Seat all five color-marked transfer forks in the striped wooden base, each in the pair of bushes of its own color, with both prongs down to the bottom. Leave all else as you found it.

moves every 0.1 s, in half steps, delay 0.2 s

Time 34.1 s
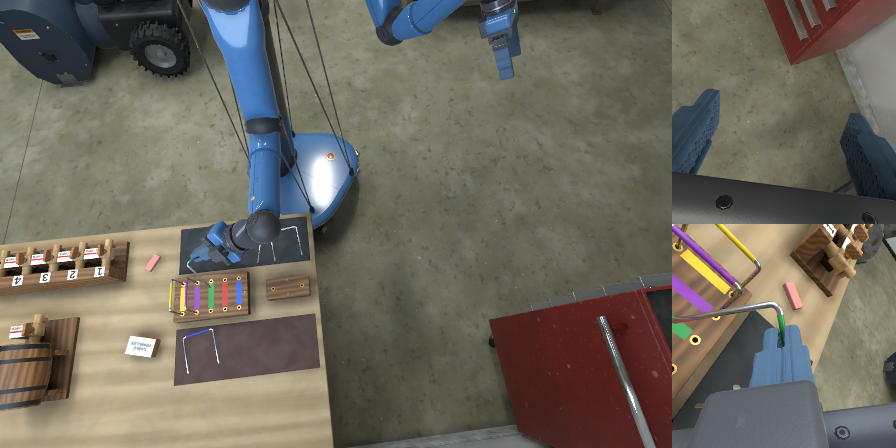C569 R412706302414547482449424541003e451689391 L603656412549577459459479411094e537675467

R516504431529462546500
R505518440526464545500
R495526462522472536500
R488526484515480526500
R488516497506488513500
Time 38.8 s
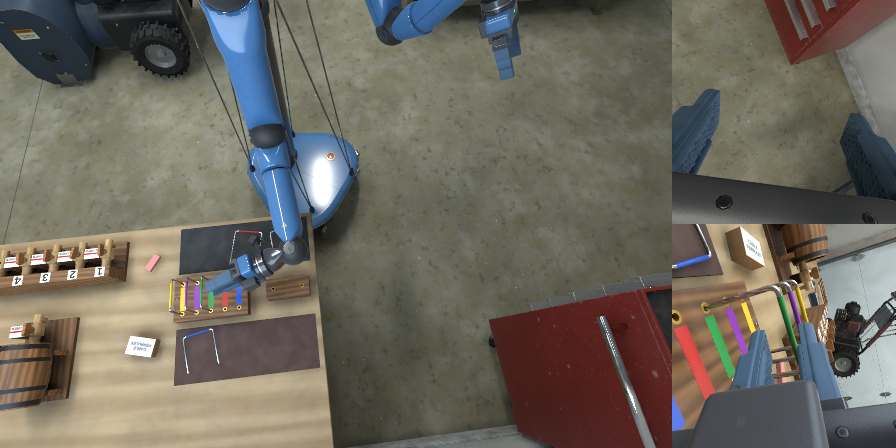C569 R421717289410522463471406517024e453689386 L603656412549577459459479411094e537675467

R517508559464536457500
R514510558464538457500
R512510558464538457500
R513512560465540459500
R512512558468542460500
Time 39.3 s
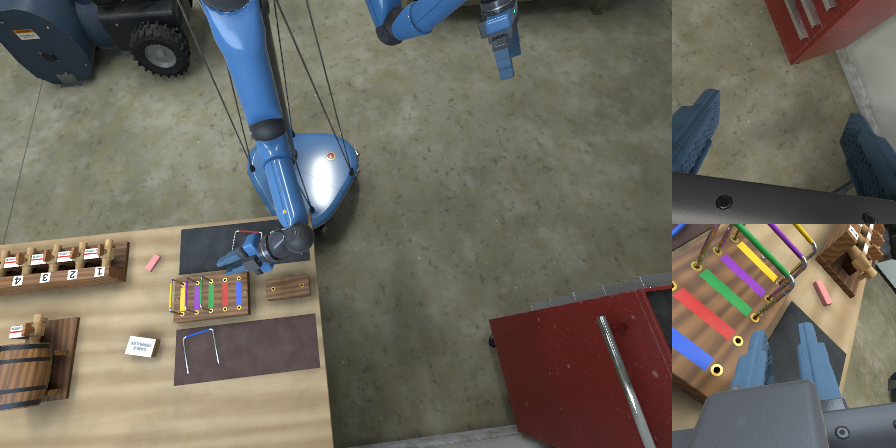C569 R426719305415549481451437560024e452690392 L603656412549577459459479411094e537675467

R509512557470542461500
R509514557473542462500
R509516557473544462500
R508518558475544461500
R508520558479544461500
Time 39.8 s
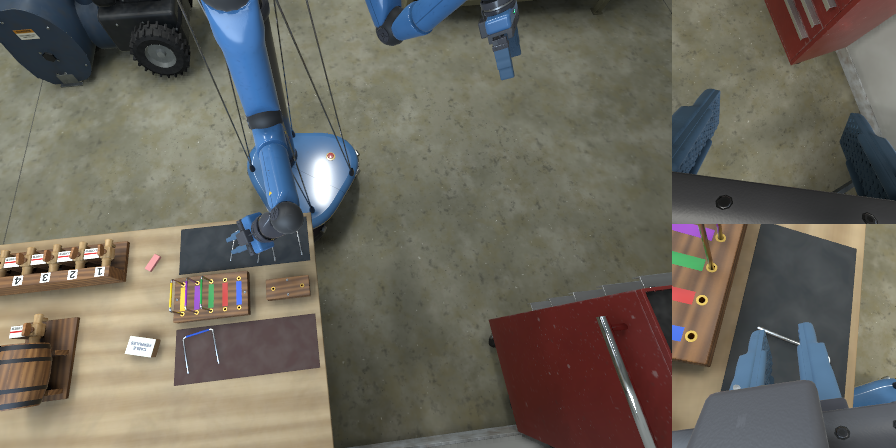C569 R430723321433574494465476590024e449690401 L603656412549577459459479411094e537675467

R507522552482544462500
R506522541483544464500
R505520529488536470500
R501518517492524479500
R501512506497512488500
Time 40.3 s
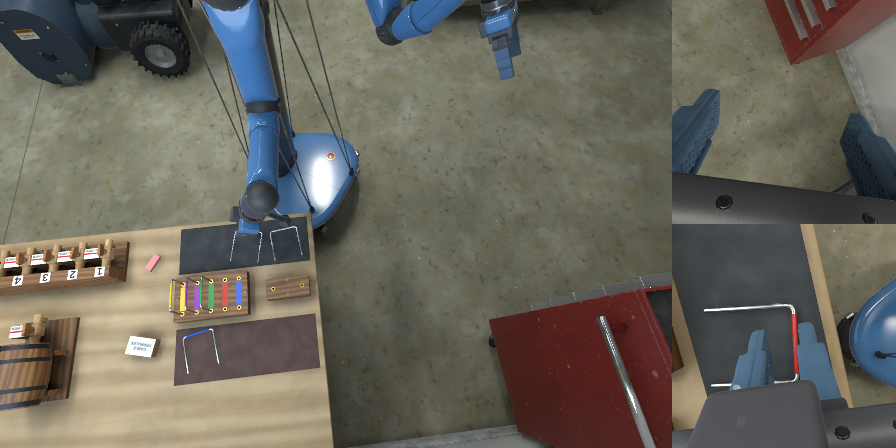C569 R432728333461592501500499600024e448690411 L603656412549577459459479411094e537675467

hold
hold
R500500500501500502500
hold
R498502501
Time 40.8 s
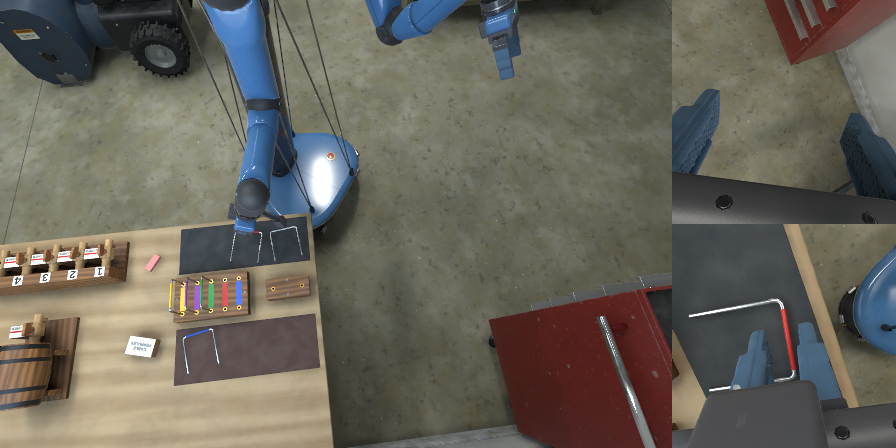C569 R432730334466594502505500600024e448690412 L603656412549577459459479411094e537675467

R498520501
R496538502
R498540501
R500532500
R500522500
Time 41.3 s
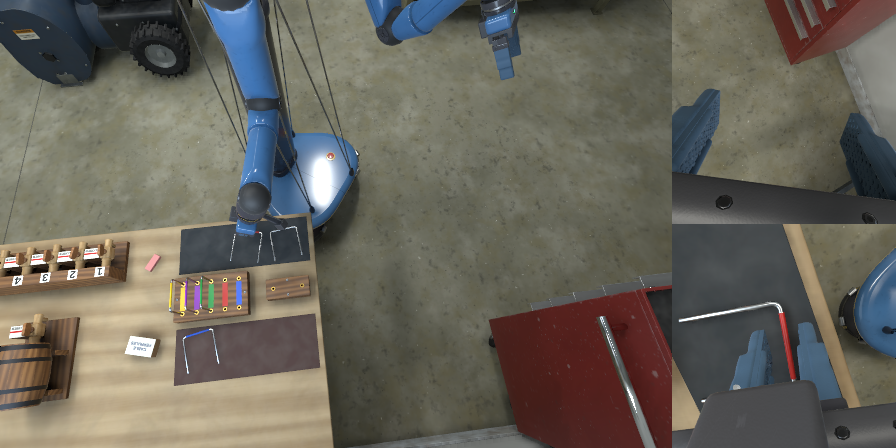C569 R431737334465594502505500600024e448690413 L603656412549577459459479411094e537675467

R500514500
R500508500
hold
hold
R500502500501500502500
